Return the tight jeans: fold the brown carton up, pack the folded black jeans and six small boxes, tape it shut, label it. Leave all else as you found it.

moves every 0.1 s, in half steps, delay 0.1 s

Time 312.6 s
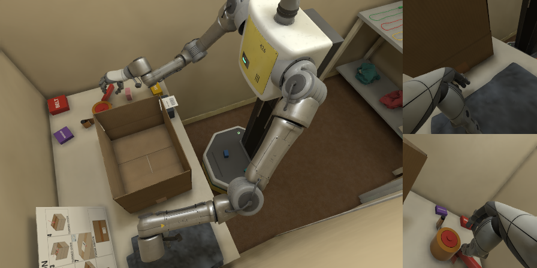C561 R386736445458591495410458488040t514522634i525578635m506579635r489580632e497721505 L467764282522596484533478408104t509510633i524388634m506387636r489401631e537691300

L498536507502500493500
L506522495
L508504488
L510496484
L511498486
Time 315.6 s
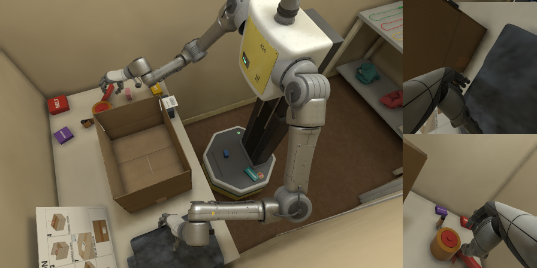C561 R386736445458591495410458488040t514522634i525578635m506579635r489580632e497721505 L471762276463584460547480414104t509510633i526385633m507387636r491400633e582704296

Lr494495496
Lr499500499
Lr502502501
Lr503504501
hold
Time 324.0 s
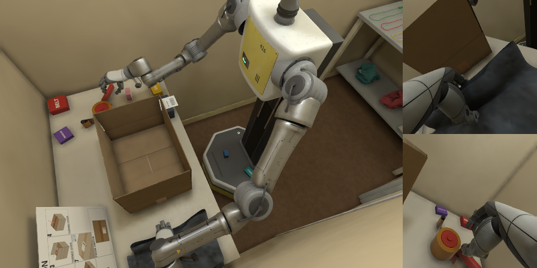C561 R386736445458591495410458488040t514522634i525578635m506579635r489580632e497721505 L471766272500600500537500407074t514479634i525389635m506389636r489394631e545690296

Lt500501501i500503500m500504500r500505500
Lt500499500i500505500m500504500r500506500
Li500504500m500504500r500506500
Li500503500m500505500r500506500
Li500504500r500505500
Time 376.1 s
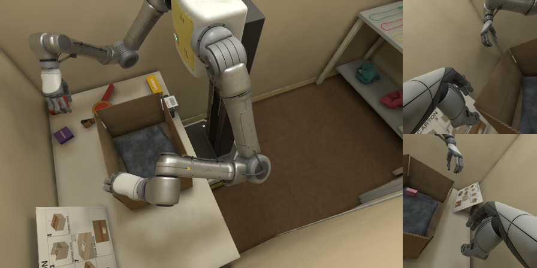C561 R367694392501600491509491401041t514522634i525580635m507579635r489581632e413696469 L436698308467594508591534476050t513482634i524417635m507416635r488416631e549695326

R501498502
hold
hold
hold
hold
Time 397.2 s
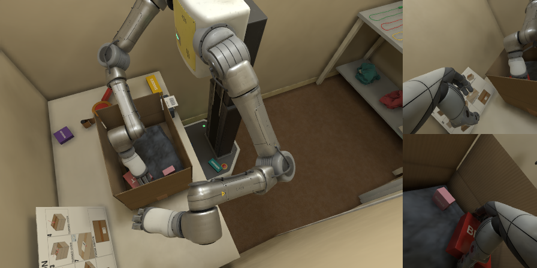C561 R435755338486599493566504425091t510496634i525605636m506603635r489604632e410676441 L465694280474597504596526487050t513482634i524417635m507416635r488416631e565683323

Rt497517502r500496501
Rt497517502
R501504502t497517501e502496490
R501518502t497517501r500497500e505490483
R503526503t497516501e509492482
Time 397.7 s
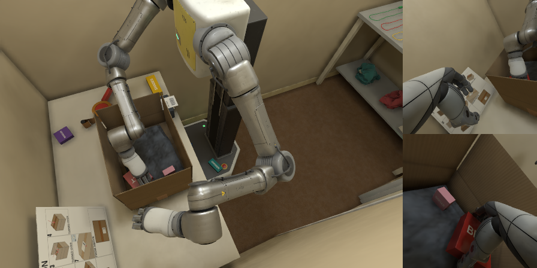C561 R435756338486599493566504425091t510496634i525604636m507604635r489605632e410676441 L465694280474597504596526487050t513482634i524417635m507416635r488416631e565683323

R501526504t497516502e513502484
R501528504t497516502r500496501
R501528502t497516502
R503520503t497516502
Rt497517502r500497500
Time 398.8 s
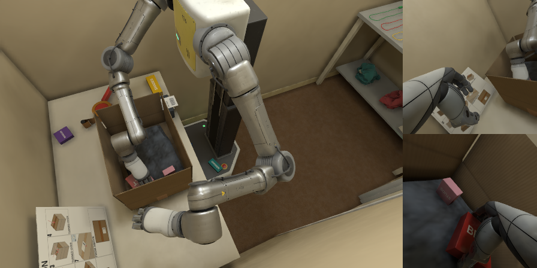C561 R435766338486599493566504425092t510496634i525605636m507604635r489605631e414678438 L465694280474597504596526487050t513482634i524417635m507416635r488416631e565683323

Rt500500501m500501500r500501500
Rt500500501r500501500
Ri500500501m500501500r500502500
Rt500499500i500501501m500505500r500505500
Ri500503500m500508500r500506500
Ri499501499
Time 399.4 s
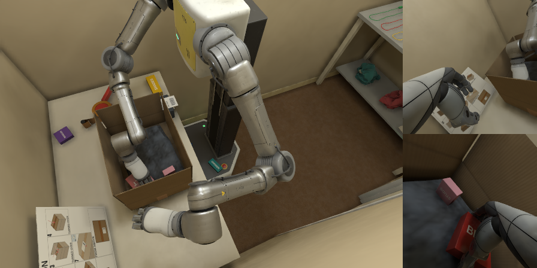C561 R435765338486599493566504425103t509489633i526612635m507607636r489609632e414678438 L465694280474597504596526487050t513482634i524417635m507416635r488416631e565683323

Ri499502499m500503499
hold
Rm500499500
Ri500499500
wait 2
R503470503
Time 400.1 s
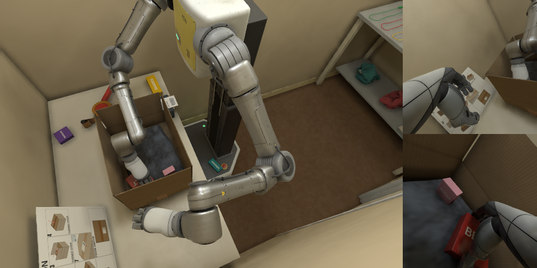C561 R435765338486599493566504425103t509490633i525612634m507613635r489613632e414678438 L465694280474597504596526487050t513482634i524417635m507416635r488416631e565683323

R501440504
R498422504500502497500
R497416505503506495500
R495404507507514489500
R494400508508518488500e463452505
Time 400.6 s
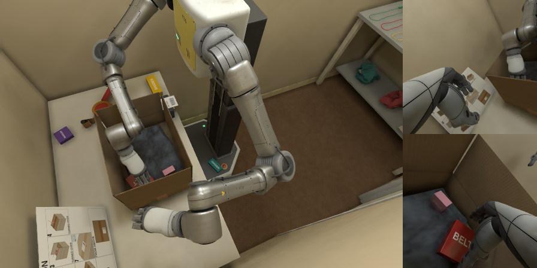C561 R434748338488599495563504423103t509490633i525612634m507613635r489613632e407672441 L465694280474597504596526487050t513482634i524417635m507416635r488416631e565683323

R495434507506512492500
R498474504503506495500
hold
R501498502500500500500
hold
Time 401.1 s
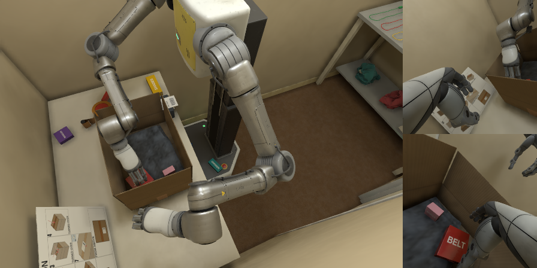C561 R434737339493600499557503418103t509490633i525612634m507613635r489613632e401666442 L465694280474597504596526487050t513482634i524417635m507416635r488416631e565683323

R501490504500500500500t500503501i500495501m500498500r500498500
R496452508505510493500t501507501i500492501m500495500r500495500
R492410509508518488500
R489390509510522484500m500495500r500496500
R489386512510524484500i500498500m500499500r500496500
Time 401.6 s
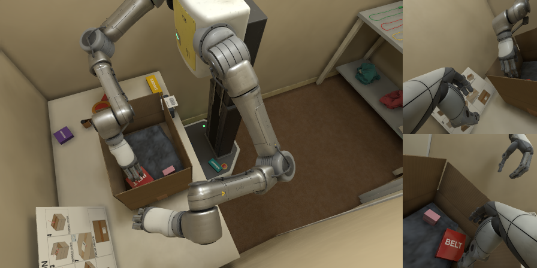C561 R433725340499600503550503414093t510497634i525604635m507608635r489609632e398662443 L465694280474597504596526487050t513482634i524417635m507416635r488416631e565683323

R481390515510524484500t500511501i500493501m500496500e468442508
R466400522511526486500t500501500i500501500m500498500r500499500
R441426535514528491500t500506500i500497500m500497500r500499500
R418456548515530496500t499495499i500504499m500499500
R406482556514528501500
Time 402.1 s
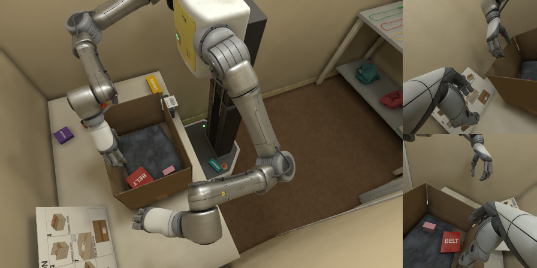C561 R423701346511599512528508404083t511502635i525601636m507604635r489605632e389648449 L465694280474597504596526487050t513482634i524417635m507416635r488416631e565683323

R405496557514526504500
R403500555512524506500
R405500554512524506500
R403500555512524506500
R403502555512526506500
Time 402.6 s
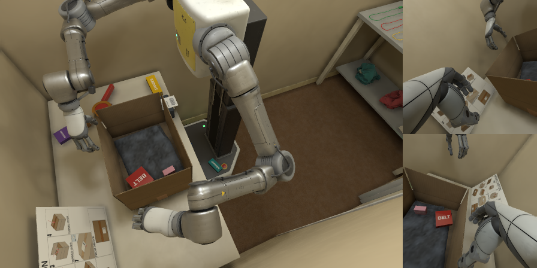C561 R397700361512597520504520402089t510498634i525604635m507604635r489605632e381643463 L465694280474597504596526487050t513482634i524417635m507416635r488416631e565683323

R403502555512526506500e487478531
R403500555513524507500
R403500555513524507500
R405502557511524507500
R405502557511524507500
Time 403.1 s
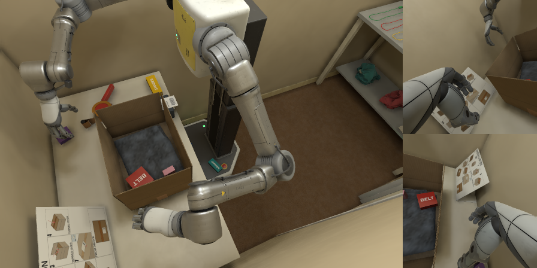C561 R370701376513595529480531407089t510498634i525604635m507604635r489605632e378638472 L465694280474597504596526487050t513482634i524417635m507416635r488416631e565683323

R403506555511526507500
R406518553510526510500
R411532549507524512500
R426548542503522516500e501516507
R441560532498520520500
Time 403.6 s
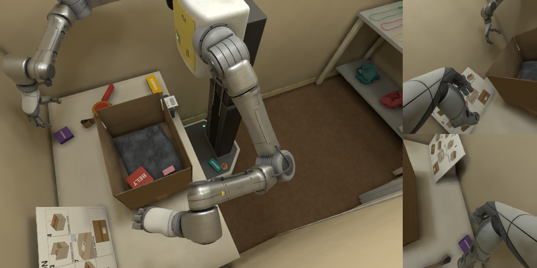C561 R345706389514593533457536417089t510498634i525604635m507604635r489605632e377638477 L465694280474597504596526487050t513482634i524417635m507416635r488416631e565683323

R456570523494516521500
R467578516494514521500
R472584513492512522500
R474586513490512523500
R476586512489512522500
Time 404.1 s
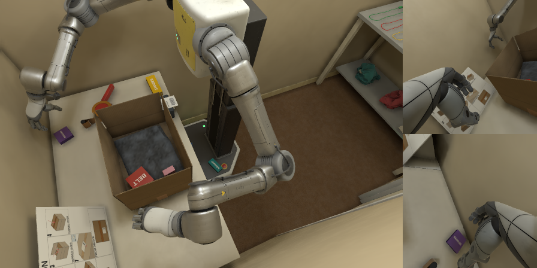C561 R333726394501596527440523423089t510498634i525604635m507604635r489605632e379649480 L465694280474597504596526487050t513482634i524417635m507416635r488416631e565683323

R476586512489512522500
R475588510490512523500e531566488
R476586509492512522500
R476586509492510522500
R478580510491510520500
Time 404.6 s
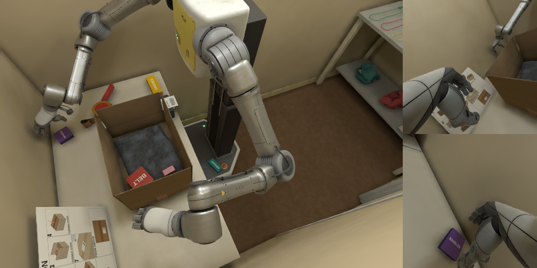C561 R324749396486597521428505430089t510498634i525604635m507604635r489605632e386666479 L465694280474597504596526487050t513482634i524417635m507416635r488416631e565683323

R488552507493506513500
hold
hold
hold
R503498500498500501500
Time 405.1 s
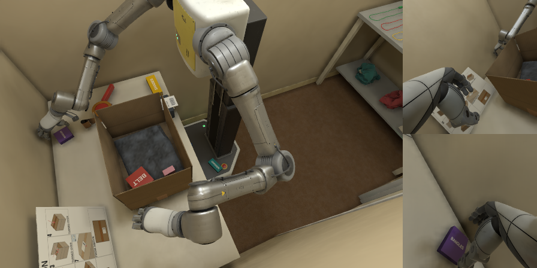C561 R321758397480596519426497433089t510498634i525604635m507604635r489605632e392675476 L465694280474597504596526487050t513482634i524417635m507416635r488416631e565683323

hold
R503508500
R504528499
R506538498
R506538498
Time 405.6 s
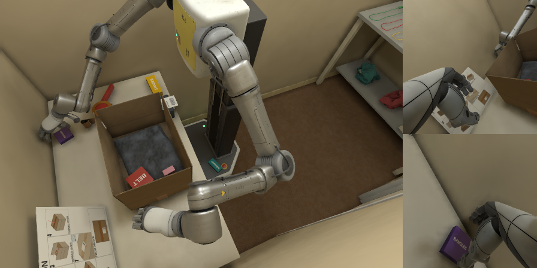C561 R322763397480596518426497433089t510498634i525604635m507604635r489605632e394677474 L465694280474597504596526487050t513482634i524417635m507416635r488416631e565683323

R503534500500500500500
R503532503
R503532503
R501532502
R501524502
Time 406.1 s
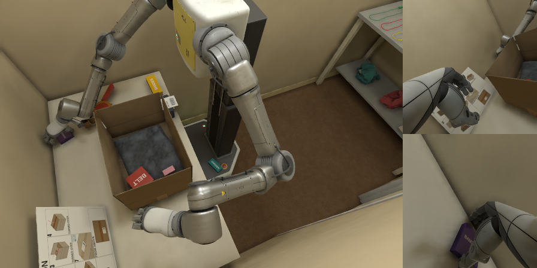C561 R322773396480596518426497433089t510498634i525604635m507604635r489605632e400682465 L465694280474597504596526487050t513482634i524417635m507416635r488416631e565683323

hold
hold
hold
hold
hold
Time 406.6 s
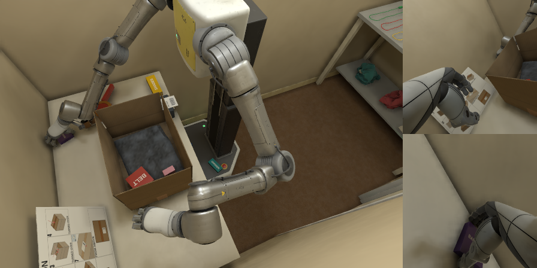C561 R322775396480596518426497433089t510498634i525604635m507604635r489605632e404684459 L465694280474597504596526487050t513482634i524417635m507416635r488416631e565683323

R505496503
R507496505
R505494506
R504496505500500500500
hold
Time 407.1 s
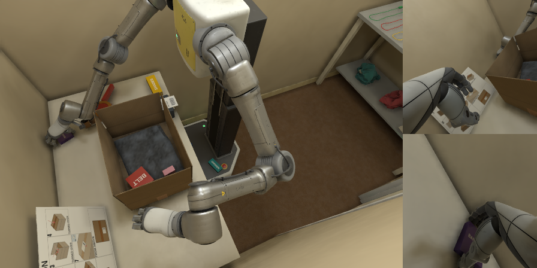C561 R322775396480596518426497433089t510498634i525604635m507604635r489605632e404684461 L465694280474597504596526487050t513482634i524417635m507416635r488416631e565683323

R504496502
Rt500501500i500497500m500498500
Rt501504500i500493500m500495500r500496500
Rm500495500
Rt501504500i500493500m500495500r500496500
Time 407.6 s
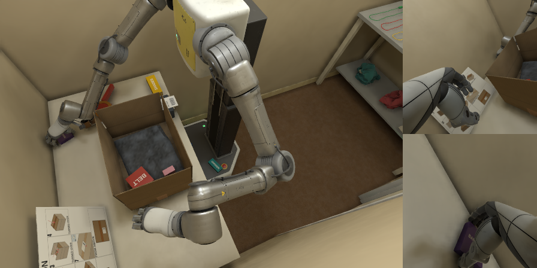C561 R322775396480596519426497433083t510500634i524599635m507601635r489603632e404684461 L465694280474597504596526487050t513482634i524417635m507416635r488416631e565683323

Rt501504500i500494500m500495500r500496500
Rt501504500i500493500m500495500r500496500
Rt501504500i500494500m500495500r499496500
Rt500499500i500499500m500495500r499496500
Rm500495500r500496500
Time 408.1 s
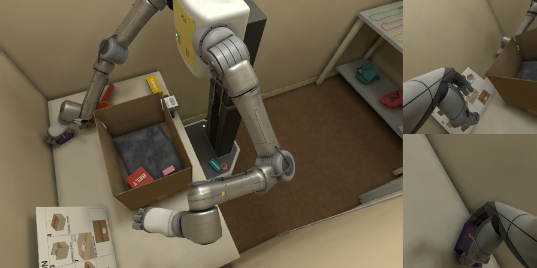C561 R322775396480596519426497433072t511504634i525592635m507593635r489597632e404684461 L465694280474597504596526487050t513482634i524417635m507416635r488416631e565683323

Rt500502500i500499500m500501500r500495500
Rt501510501i500495501m500499500r500493500
Rt501517500i500491500m500498499r500493500
Rt501520499i500489499m500495499r500498500
Rt501519499i499490499r500498499
Rt501519499i499490499
Rt501518500m500495500
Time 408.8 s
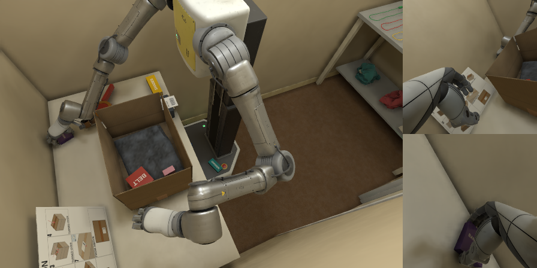C561 R322775396480596519426497433069t511505634i525591635m507592635r488591631e404684461 L465694280474597504596526487050t513482634i524417635m507416635r488416631e565683323

Rt501518500r500497500
R503492503t501518500
R503470503t501518499
R504442505t501518499e453470553
R505424506500500497500t500518499r500498500e447460559
R510420502502500496500t500518499e454456545
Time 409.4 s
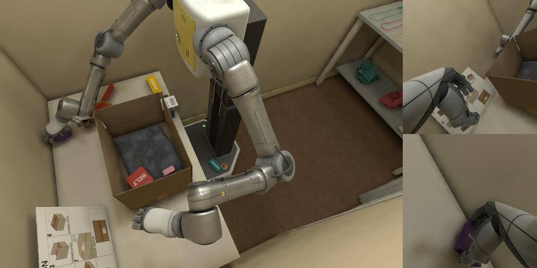C561 R322767396479596519426497433069t511506634i525591635m507592636r488589631e398681468 L465694280474597504596526487050t513482634i524417635m507416635r488416631e565683323

R523410494506502488500t500518500i499489500
R536398491509502482500t500518500
R544392487511502478500t500518500
R544392487511502478500t500518499
R545392489511502476500t500518499e467428491
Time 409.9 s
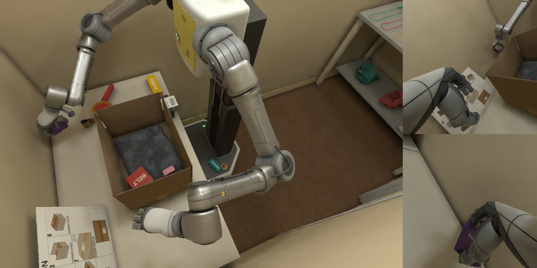C561 R331742394492597524425510435069t511506634i525591636m507592636r488589631e387667478 L465694280474597504596526487050t513482634i524417635m507416635r488416631e565683323

R545392489511502476500t500518499e471428483
R545392489512504477500t500518499e477432478
R548394487512504477500t500518499e483436473
R554398484511504478500t500518499e489442473
R563406480509504482500t500518499e493452469
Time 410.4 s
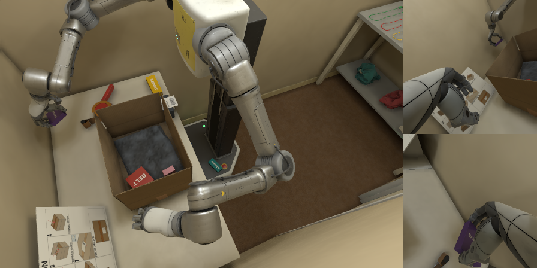C561 R343715391511594533427530439069t511506634i525591636m507592636r488589631e380650477 L465694280474597504596526487050t513482634i524417635m507416635r488416631e565683323

R578424475507504489500t500518499e497464471
R593444471503504495500t500518499e500478469
R604466467500504500500t500518499r501498500e506496469
R609482463498504504500t500518499e511506463
R612492463498504507500t500518499e514512457
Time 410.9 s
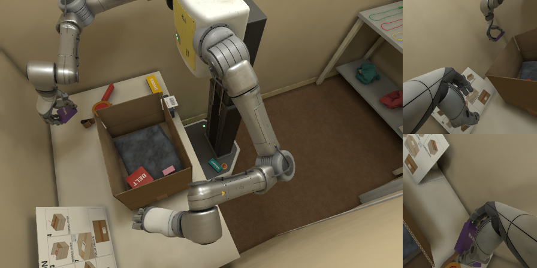C561 R367700383517592534426535442069t511506634i525591636m507592636r489589631e379643471 L465694280474597504596526487050t513482634i524417635m507416635r488416631e565683323

R610496464498506510500t500518499e518514452
R610496464496506511500t500518499e521516444
R607496464495504509500t500518500e525514441
R609496463496504508500t500518500
R610496464498504510500t500518499e534508428
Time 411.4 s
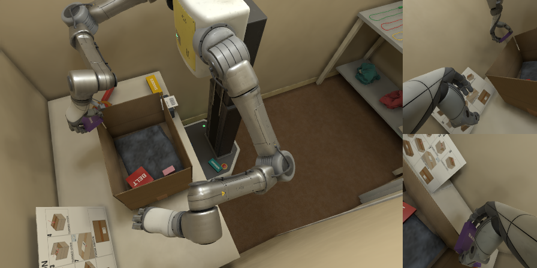C561 R395700372510595530421526445069t511506634i525591636m507592636r489589631e383646459 L465694280474597504596526487050t513482634i524417635m507416635r488416631e565683323

R610496464496504511500t500518499e532476422
R607500464495504509500t500518499e533444414
R599518466496504508500t500518499e539440414
R584542470498502510500t500518499e546478427
R552568481498498510500t500518499e540522454
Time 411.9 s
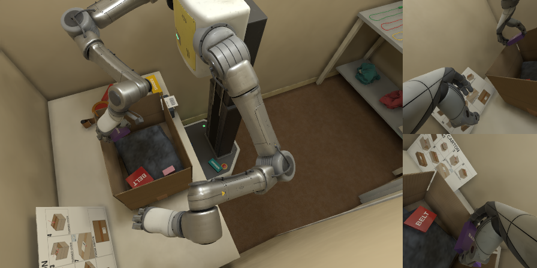C561 R423702362501596527417516447069t511506634i525591636m507592636r489588631e392639439 L465694280474597504596526487050t513482634i524417635m507416635r488416631e565683323

R521588491498494507500t500518499e529544479
R499598498498492504500t500518499e522550492
R492600499498492504500t500518499e520556502
R490600500498492504500t500518500e524568504
R492600499499492506500t500518500e530582512
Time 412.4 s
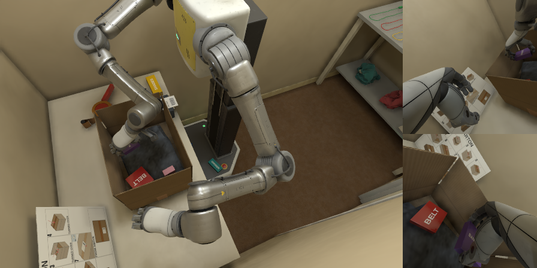C561 R426727359494596526419511443069t511506634i525591636m507592636r489588631e400649432 L464694280475597504596526487050t513482634i524417635m507416635r488416631e565683323

R493600498499492506500t500518499e539602523
R493598501498492504500t500518499e541600526
R493584503498494504500t500518499e538580521
R494566502498496504500t500518499e535564518
R497550503t500518499e532554518
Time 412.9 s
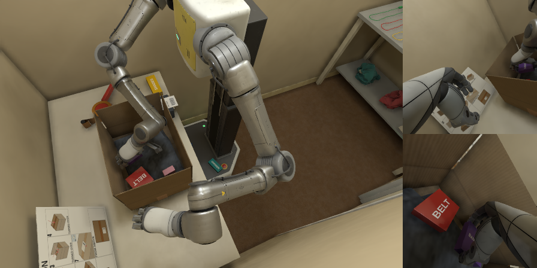C561 R424752358489596526422508438069t511506634i525591636m507592636r489588631e410671436 L465694280474597504596526487050t513482634i524417635m507416635r488416631e565683323

R498538504t500518499r500499500
R499532506t500518499
R501532504t500518499
R500530503t500518500
R500528503t500518500
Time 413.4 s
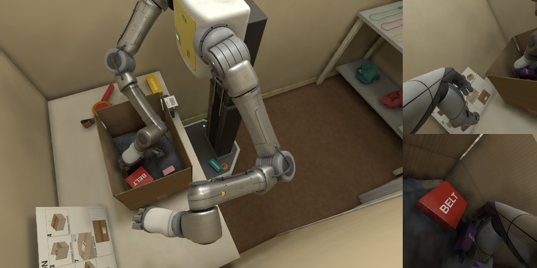C561 R424762358488596526422507437069t511506634i525591636m507592636r489588631e416680438 L465694280474597504596526487050t513482634i524417635m507416635r488416631e565683323

R501518504t500518499
Rt500518499
R500498503t500518499
Rt500518499
Rt500513500i499491499m500496499
Rt500505500i500497500m500499500r500499500
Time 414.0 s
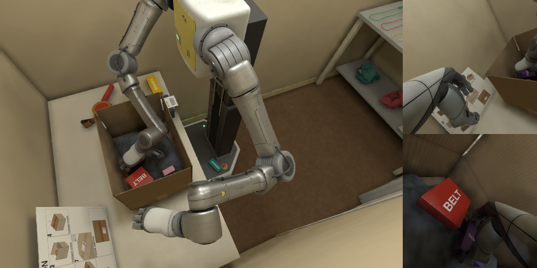C561 R424765358488596526422507437069t511506634i525591636m507592636r489588631e418682439 L465694280474597504596526487050t513482634i524417635m507416635r488416631e565683323

Rt500499500i500501500m500501500r500501500
hold
Ri500501500m500501500r500502500
Rt500499500i500501500m500501500r500502500
Rt500498500i500503500m500503500r500504500
Rt499494500i500508500m500508500r500509500
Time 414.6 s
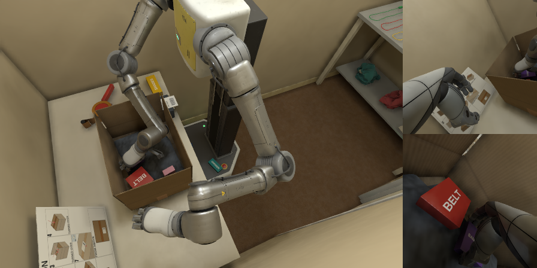C561 R424765358488596526422507437074t511503634i525593636m507594636r489590631e418682439 L465694280474597504596526487050t513482634i524417635m507416635r488416631e565683323

Rt499493500i500509500m500509500r500513500
Rt499497500
Rt500501500r500505500
hold
hold
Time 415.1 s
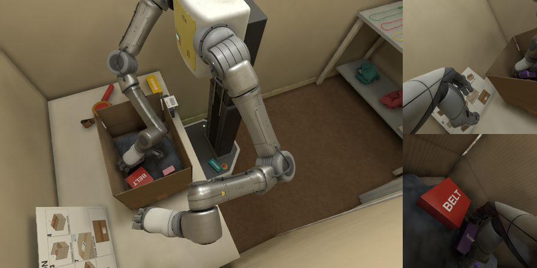C561 R424765358488596526422507437087t510499634i525603636m507603636r489604631e418682439 L465694280474597504596526487050t513482634i524417635m507416635r488416631e565683323

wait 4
R498500501
hold
hold
hold
R503470503 L477494526499506498500
R503444503 L454490548498512494500
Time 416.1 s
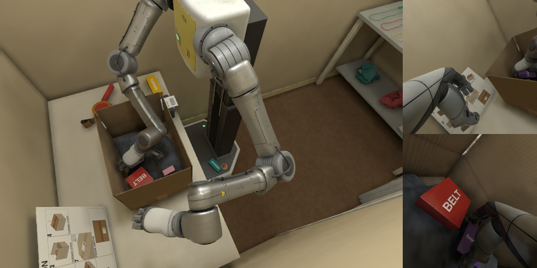C561 R423765358488596526422507437087t510499634i525603636m507603636r489604631e418682439 L464694280475597504596526487050t513482634i524417635m507416635r488416631e565683323

R500430503e470468498 L443488557498516491500
R498426504e471464496 L445488555498516491500
R500414503e471462496 L445488555498516494500
R501400502e469458494 L449488552499514496500
R503394500e471456493 L471492534500510497500
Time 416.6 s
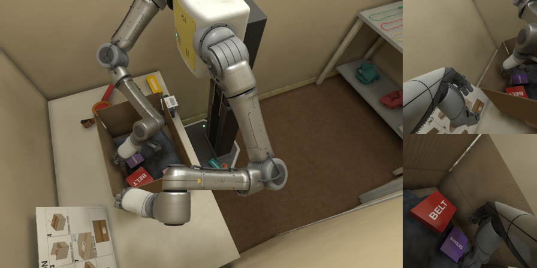C561 R423745358488596525422507437088t510499634i525603636m507603636r489604631e410674439 L449692295482598505594518472050t513482634i524417635m507416635r488416631e556681316

R501392502e474456493
R501392502500498500500e475454492
R497392505500496503500e475454495
R486398509495488504500e465450508
R473408511492478506500e455448524
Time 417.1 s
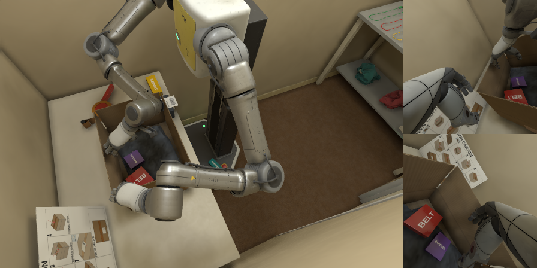C561 R423717358486596523424505435088t510499634i525603636m507603636r489604631e402663439 L447691297483598506594518470050t513482634i524417635m507416635r488416631e553680314

R464426513488472507500e451452538
R461446516486470509500
R461458516485470510500
R463464515485470510500
R463468515485470510500
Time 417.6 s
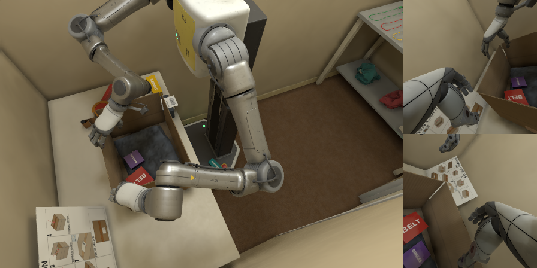C561 R413701360475597506444490418088t510499634i525603636m507603636r489604631e389652450 L447691297483598506594518470050t513482634i524417635m507416635r488416631e553680314

R461470516485470510500
R460470517484468508500e467476571
R464472516485470507500e470476571
R479482512491482505500
R492492506496494501500
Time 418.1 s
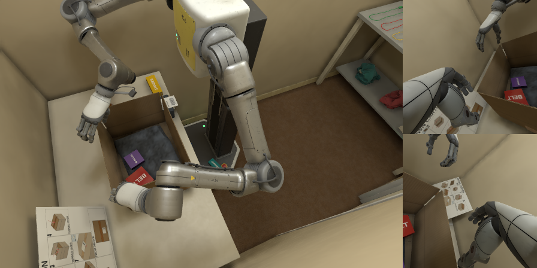C561 R402693362467593485470475408088t510499634i525603636m507603636r489604631e380645468 L447691297483598506594518470050t513482634i524417635m507416635r488416631e553681314

R501498502
L501498502
hold
B496501500
B490502500
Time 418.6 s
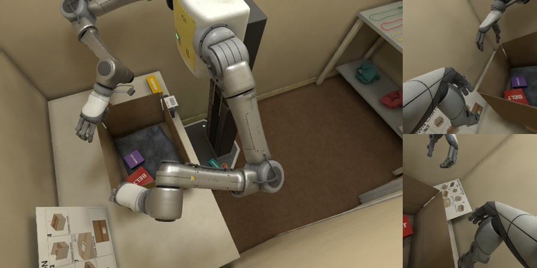C561 R402693362468593484471474408088t510499634i525603636m507603636r489604631e380645470 L447691297483598506594518470050t513482634i524417635m507416635r488416631e552680314

B482504500
B475505500
B467507500
B461508500
B454509499
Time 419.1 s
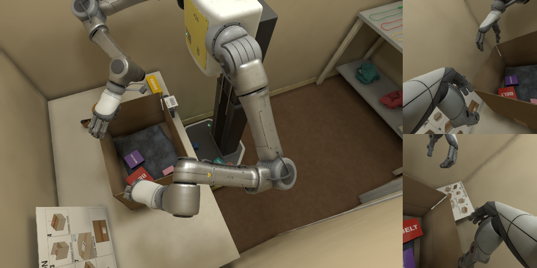C561 R415693365468593484470474408088t510499634i525603636m507603636r489604631e390645472 L460691300483598506594518470050t513482634i524417635m507416635r488416631e564680316

B449510500
B444512500
B439513500
B435513499
B432513500
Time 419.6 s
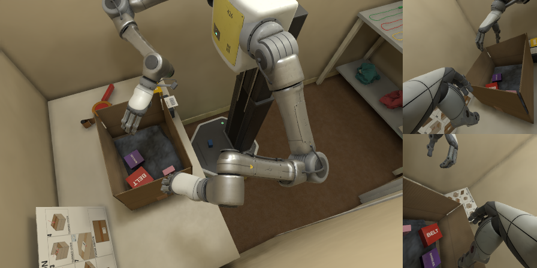C561 R444693371468593484470474408088t510499634i525603636m507603636r489604631e418645478 L489691306483598506594518470050t513482634i524417635m507416635r488416631e591680321

B430514500
B429515500
B429515499
B429515500
B430514500
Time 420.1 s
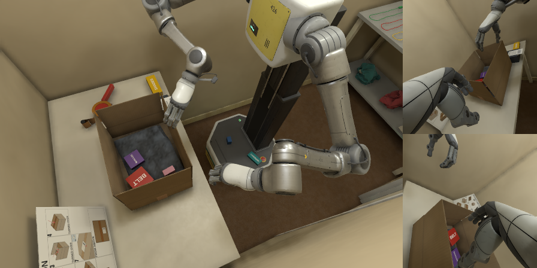C561 R482693379468593484470474408088t510499634i525603636m507603636r489604631e456645486 L527691313483598506594518469050t513482634i524417635m507416635r488416631e629680329

B432514500
B434513500
B438513500
B442512499
B447511499
